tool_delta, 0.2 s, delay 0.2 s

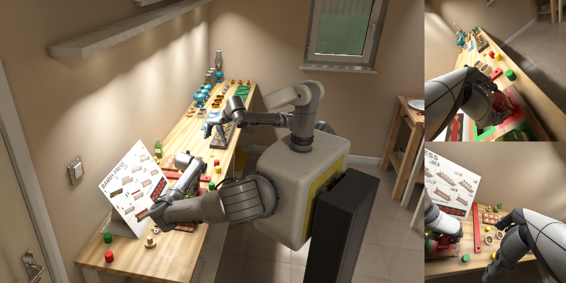R 14 766 1429, 0 100 0, -74 0 68, 104, tips 9 -10 133, 25 112 135, 7 113 135, -11 113 131. L -90 985 1356, 0 100 0, -21 0 -98, 39, tips 14 -22 134, 26 -77 135, 7 -77 135, -12 -46 60. Base. Camera 1915, 0 48 88, 100 0 0

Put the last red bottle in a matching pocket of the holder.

R500500500 L500500498500500500507t499505500i500495500m500495500r500500500 B500500500
